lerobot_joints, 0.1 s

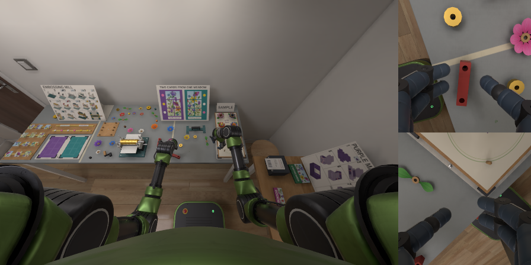R joints -7 3 101 24 -72 141, 524 -120 133, 0 0 -100, -70 -71 1, 32, tips 0 -25 145, 12 24 147, -12 24 146. L joints -7 -8 101 0 -51 162, 494 198 72, 8 19 -98, 93 -36 0, 36, tips 0 27 145, 12 -26 147, -12 -26 146. Torso joints 746. Base. Head 0 57. Camera 103 0 938, 54 0 -84, 0 -100 0
{"right_j1.pos": -7.4, "right_j2.pos": 2.6, "right_j3.pos": 100.8, "right_j4.pos": 24.5, "right_j5.pos": -71.8, "right_j6.pos": 140.8, "right_grip.pos": 25, "right_thumb_x.pos": 0.0, "right_thumb_y.pos": -25.0, "right_thumb_z.pos": 145.3, "right_index_x.pos": 11.5, "right_index_y.pos": 23.8, "right_index_z.pos": 146.6, "right_middle_x.pos": -11.5, "right_middle_y.pos": 23.8, "right_middle_z.pos": 146.5, "left_j1.pos": -7.1, "left_j2.pos": -7.7, "left_j3.pos": 100.6, "left_j4.pos": 0.2, "left_j5.pos": -51.2, "left_j6.pos": 161.6, "left_grip.pos": 29, "left_thumb_x.pos": 0.0, "left_thumb_y.pos": 27.4, "left_thumb_z.pos": 145.4, "left_index_x.pos": 11.5, "left_index_y.pos": -25.6, "left_index_z.pos": 146.5, "left_middle_x.pos": -11.5, "left_middle_y.pos": -26.0, "left_middle_z.pos": 146.3, "t1.pos": 745.8, "forward.pos": 0.0, "left.pos": 0.0, "turn_left.pos": 0.0, "pan.pos": 0.0, "tilt.pos": 57.3}

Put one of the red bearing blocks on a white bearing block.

{"right_j1.pos": -7.4, "right_j2.pos": 2.6, "right_j3.pos": 100.8, "right_j4.pos": 24.5, "right_j5.pos": -71.8, "right_j6.pos": 140.8, "right_grip.pos": 25, "right_thumb_x.pos": 0.0, "right_thumb_y.pos": -25.5, "right_thumb_z.pos": 145.2, "right_index_x.pos": 11.5, "right_index_y.pos": 24.4, "right_index_z.pos": 146.6, "right_middle_x.pos": -11.5, "right_middle_y.pos": 23.6, "right_middle_z.pos": 146.4, "left_j1.pos": -6.8, "left_j2.pos": -7.5, "left_j3.pos": 100.0, "left_j4.pos": 0.4, "left_j5.pos": -50.7, "left_j6.pos": 161.3, "left_grip.pos": 29, "left_thumb_x.pos": 0.0, "left_thumb_y.pos": 27.4, "left_thumb_z.pos": 144.9, "left_index_x.pos": 11.5, "left_index_y.pos": -25.9, "left_index_z.pos": 146.6, "left_middle_x.pos": -11.5, "left_middle_y.pos": -26.3, "left_middle_z.pos": 146.4, "t1.pos": 745.8, "forward.pos": 0.1, "left.pos": 0.2, "turn_left.pos": 0.0, "pan.pos": 0.0, "tilt.pos": 57.3}
